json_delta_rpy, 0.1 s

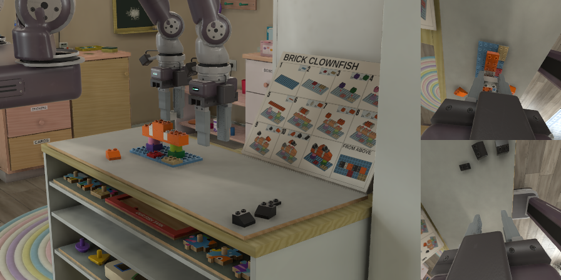R 344 -337 143, 0 1 -100, -100 -9 0, 46. L 447 -38 128, 0 1 -100, -100 -4 0, 31. Base. Camera -455 -1345 472, 60 76 -25, 79 -62 -1

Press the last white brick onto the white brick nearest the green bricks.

{"right": {"position": {"x": -8.0, "y": -26.6, "z": -3.3}}, "left": {"position": {"x": 0.3, "y": 0.0, "z": -1.7}, "grip": 0.01}}
